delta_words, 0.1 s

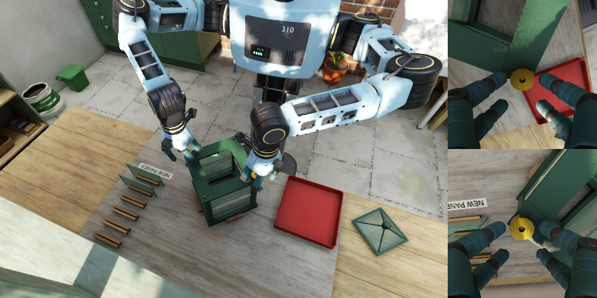R -148 588 412, 0 100 0, 88 0 -48, 35, tips 18 -26 131, 19 26 131, -19 25 131, -19 -24 131. L 74 587 331, 0 100 0, 72 0 70, 34, tips 18 26 131, 19 -25 131, -19 -25 131, -19 25 131. Camera 810, -4 80 59, 100 5 0

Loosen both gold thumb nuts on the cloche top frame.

R left 4 down 1 away 2 cw 12 open 1t500499500i500500500m500500500 L left 3 down 1 near 2 cw 12t500500500i500500500m500501500r500500500
